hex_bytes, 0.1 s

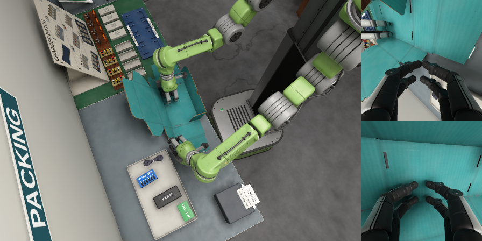R -68 1045 516, 3 98 -20, 37 -20 -91, 15, tips 19 -15 146, 18 16 147, -18 16 147, -18 -16 146. L -41 1003 273, -46 71 53, 24 68 -70, 0, tips 18 8 146, 18 -8 146, -18 -19 146, -18 4 146. Base. Camera 1886, -1 93 36, 100 2 0

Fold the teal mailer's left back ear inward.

800800800800800800C2C8008008008008008008008008008008008007827FE8968077B07F6FC780080080080080080080081D7F9800800800800800800
